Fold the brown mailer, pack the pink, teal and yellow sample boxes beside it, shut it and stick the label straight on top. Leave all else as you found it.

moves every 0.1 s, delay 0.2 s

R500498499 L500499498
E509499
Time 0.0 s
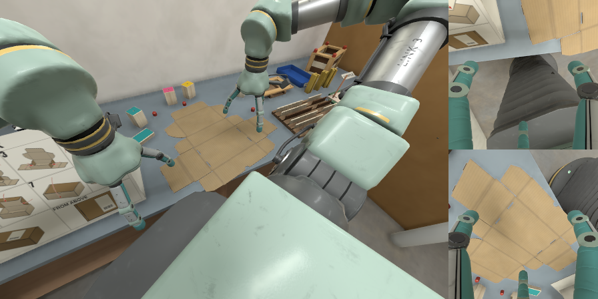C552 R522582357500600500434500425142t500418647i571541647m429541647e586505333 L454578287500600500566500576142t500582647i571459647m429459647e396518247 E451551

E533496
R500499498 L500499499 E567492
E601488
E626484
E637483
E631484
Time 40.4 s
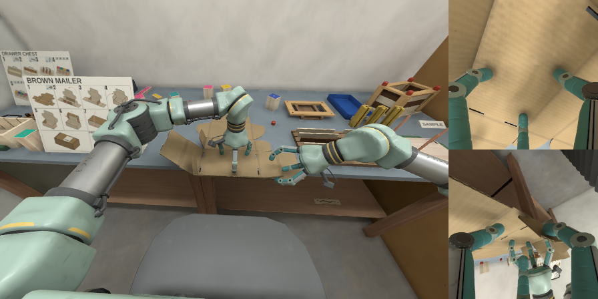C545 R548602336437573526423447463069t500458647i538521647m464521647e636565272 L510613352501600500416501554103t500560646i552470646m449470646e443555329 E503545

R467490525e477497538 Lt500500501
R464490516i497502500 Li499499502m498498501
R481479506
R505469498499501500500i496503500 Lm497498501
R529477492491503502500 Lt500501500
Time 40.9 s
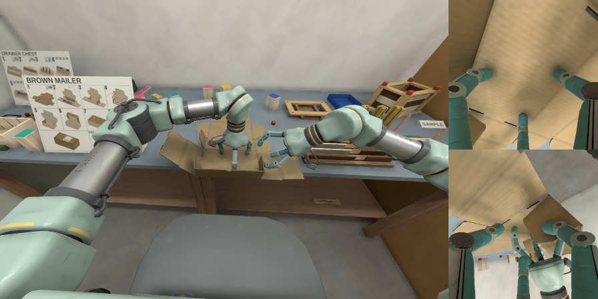C545 R537597344437574525423448463068t500458647i537520647m464521647e628564286 L511612352501600500416501554103t500560647i552470646m449470647e444555329 E503545

R541495488482504504500
R546509487474505505500i500501500
R547513488472506506500i501499500 Li499499501m496498500
R546513490471507506500i502499500
R543512492470508506500
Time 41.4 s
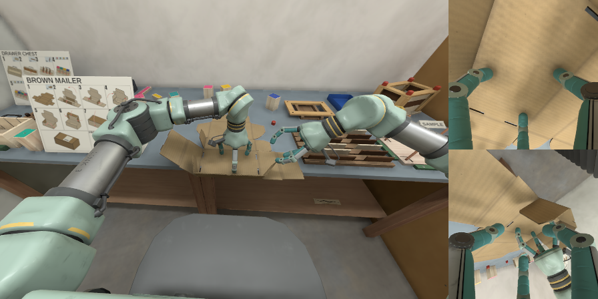C545 R553594340435575511425437482067t500458647i535522647m464521647e633561278 L511612352501600500416501555103t500560647i552470647m449470647e444555329 E503545

R530511497468511506500 Lt500501500
R514511502467514506500
R496511509466518505500 Lm495498500
R484512514466520504500
R478511520467522503500
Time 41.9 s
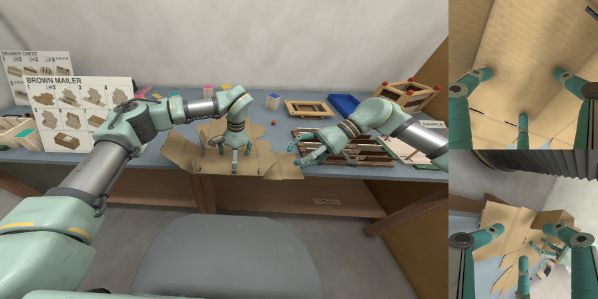C545 R564600339427567488433433532068t500458647i536521647m464521647e632563280 L510612352501600500416501555103t500560647i552470647m449470647e444555329 E503545

R477510522469521503500
R483506517478515502500 Li499499500
R491503509
hold
Lm494497500
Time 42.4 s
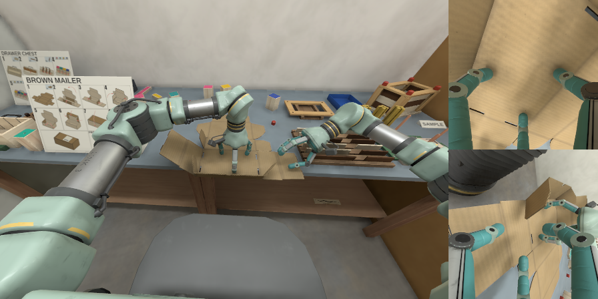C545 R557603346421559483447448567068t500458647i536521647m464521647e625567289 L511612352501600500416501555103t500560647i552470646m449470647e444555329 E503545

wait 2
Lt500501499
R498499500
hold
R498499501 Li498499501m494497499
Lt500499501
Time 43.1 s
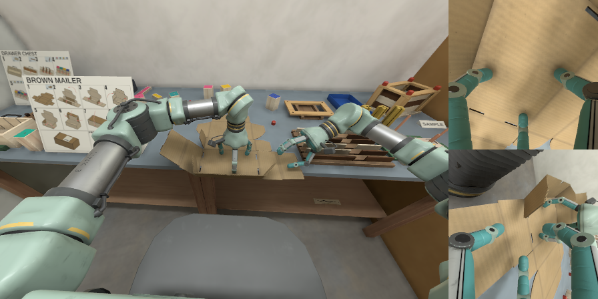C545 R557603346421559483447448567068t500458647i536521647m464521647e625567289 L511612352501600500416501555104t500561646i552470646m449470647e443555329 E503545

Lm493497500
Li498499502
R499499499 Lm496498501
Rt500520500i520511500m480511500
Rt500520501i518511500m481510500 Lm498499500
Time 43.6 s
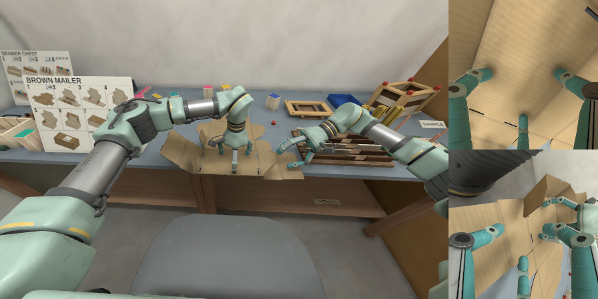C545 R556603346421559483447448567068t500458647i536521647m464521647e625567289 L510612352500600500416501555107t500561647i552470646m445469646e444555329 E503545

Rt500529492i522513498m478512498 Lt500497500i496502500m503502500
Rt500532483i522513494m478513494 Lt500492500i490506500m510505501
Rt500531481i522512493m478513493 Lt500488500i485509500m516509501
Rt500524484i521512491m479512491 Lt500488500
Rt500519485i516509492m484509492 Lt500493501i489506501m512506501
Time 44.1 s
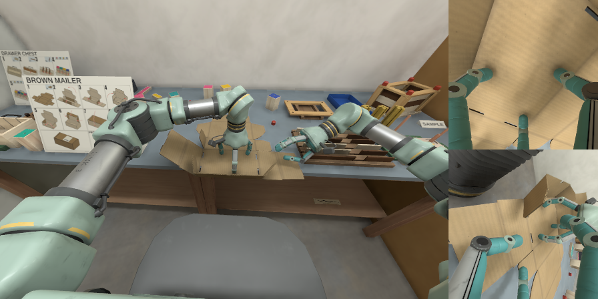C545 R556603346421559483447448567097t500506631i571541642m429541642e625567289 L511612352501600500416500555099t500556646i550472646m448470647e444555329 E503545

Rt500516487i512507494m488507494 Lt500499500i494503500m508504500
Ri509505496m491505496 Lt500502500i498501501m504502500
Ri507504496m493504496 Lt500503500i500500501m502501500
Ri507504496m493504496 Lt500504500i501499501m500500501
Rt500500499i507504496m494504496 Lt500505500i501498501m499499501
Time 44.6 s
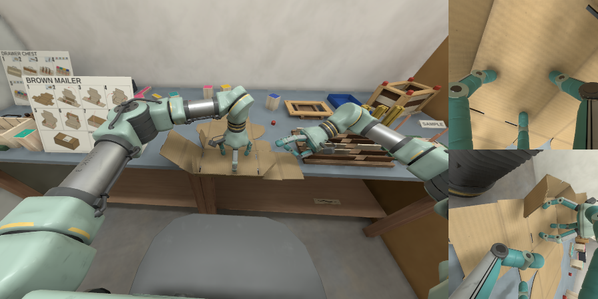C545 R556603346421559483447448567135t500524616i587550634m413550634e625567289 L511612352501600500416501555092t500553646i547474646m452473646e444555329 E503545

Ri506504496m494504496 Li502498501
Rt500500499i505503495m494503495
R499502500t500500499 L498508498503500501500t500503500i503498501m498499500
R498506500t500500499 L498506496509499501500
R496510500t500500498m498501498 L497504495514499500500
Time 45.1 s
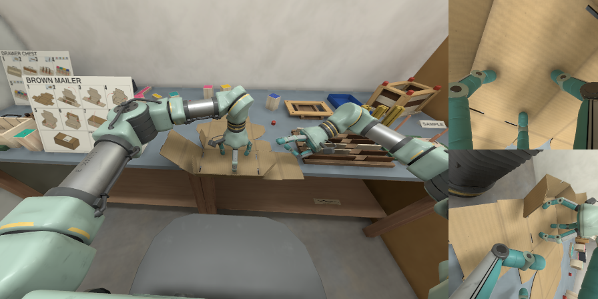C545 R556603346421559483447448567142t500525614i595555629m404555628e625567289 L511612352501600501416500555096t500557646i547473645m452472646e443555329 E503545

R496512500t500500499 L497502495518500500500t500502500i505497501m496498500
R496509499 L497502495520500499500i506496501m496498500
R498506499i503502497 L498501495520500499500i508496502m496498500
R487501500 L498502496517500499500i509496502m496498500
R468499502 L498504498512500500500i509495502
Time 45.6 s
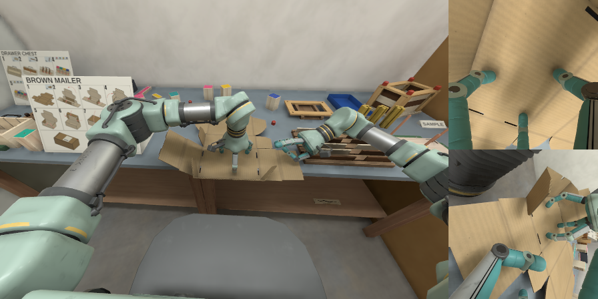C545 R555607346421559483447448567142t500525613i595555629m404555628e624569289 L511610350502597524416489553100t500560646i547473645m448470646e440554329 E503545

R464492501503495502500 Li510494502
R483482498508486505500 Li511493501
R504474496514478509500 Li511493501
R511472494517472511500m498503498 Li512493501
R501476496516473511500m498504497 Lm500501501
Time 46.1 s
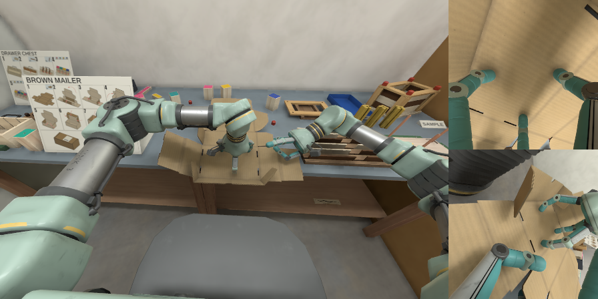C545 R549602345421556476441438552142t500525613i596556628m403555628e620569293 L511609350502596529416486552102t500560646i549472646m447469646e439553329 E503545

R484482498512479508500m498505496 Li513492501
R482490500506490504500m501504499 Lt500501500i513491500
R495499500498502499500m504502502 Li514491499
R502509501491511495500m505500504 Li514491499
R494521504487515494500m503498503 Li515491499m500502500
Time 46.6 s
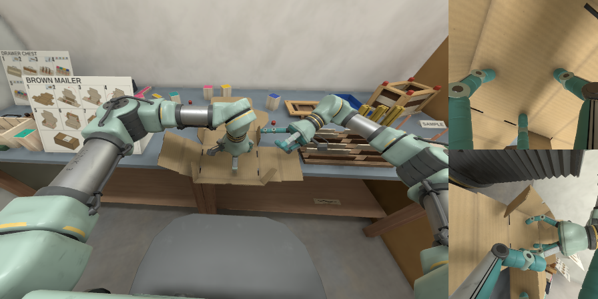C545 R546597344422553466437429531142t500525613i596556628m402559625e616566298 L511609350503596529416486553103t500560646i549472647m447469647e439553329 E503545

R475526506488515494500m502495503 Li515490499
R459525507490512495500m501493503
R459516505494508497500m499497501 L497511500499499501500i511492498
R473508503m497501498 L497513501493499501500t500499500m501501500
R494505502502498501500m497504497 L498514503488499502500i505497499m502501500
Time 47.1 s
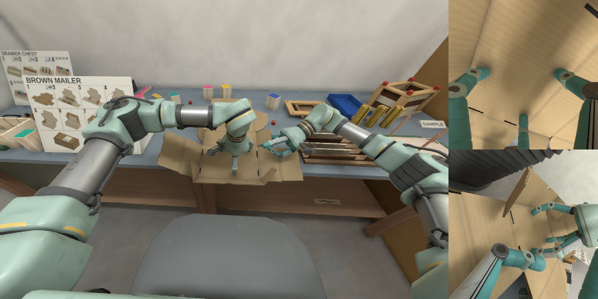C545 R535606347420554473441441554142t500525613i596556628m403553629e613572299 L511609350502596527416487553111t500561646i559465646m447470647e439553329 E503545

R512506502507490504500m501506498 L498515503486500502500i502499500
R520506503512484506500m505508500 L498516503485500502500i499501501
R522503502516481508500m506511499 L498516502484500502500i497502501
R517499500519481508500m504513496 L498516502486500502500i495503502m502499501
R513498497522483507500m503514495 L498514500491500501500i493504502
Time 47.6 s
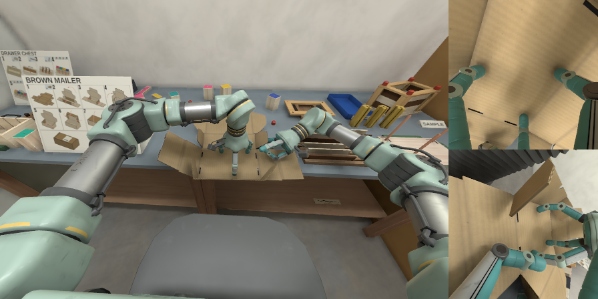C545 R540610348422552466438432539142t500525613i596556628m404555629e610573301 L511612351501600506416497554112t500561646i562464646m447470646e442554328 E503545

R510499497525485506500 Li491505502
R508501498526486505500m502510496 Lt500498501i489507501
R507503500527487505500m503504499 Li487508501
R507504502526487503500m501499501 Li485509501
R506504502526490500500m499494502 Li485509502
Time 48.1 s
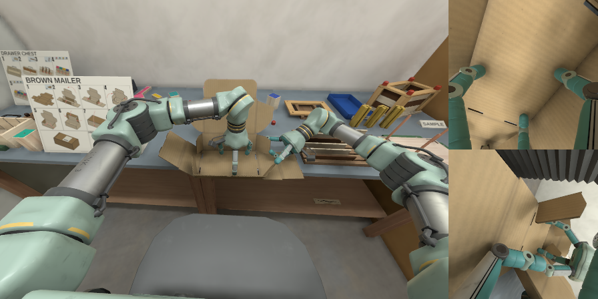C545 R545612348425558468439421502142t500525613i596556628m406560627e612572300 L511612352501600501416500554110t500561646i559466645m447471646e443555329 E503545

R503504501524496494500m500489503 Lt500497501i485508502
R500503499523503490500m500490503 Li485508502m503498502
R499503497521508487500m502495503 Li485509502
R497503496519513486500m503505500
R494503495516516487500m504514498 Lt500497500i487508502
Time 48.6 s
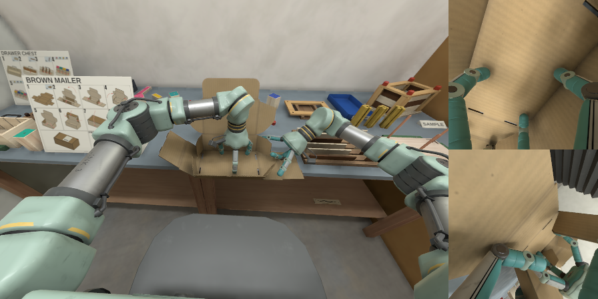C545 R546615349433573489430432479142t500525613i596556628m401547629e618571295 L511612352501600501416500554105t500560647i553469646m447471647e444555329 E503545

R489502493513519491500m501515495
R484500491509522495500m501515494
R481497491505519501500m501514493 Lm503497500
R482494492500511508500m504512496 Lt500497500
R483491495497502513500m506508500
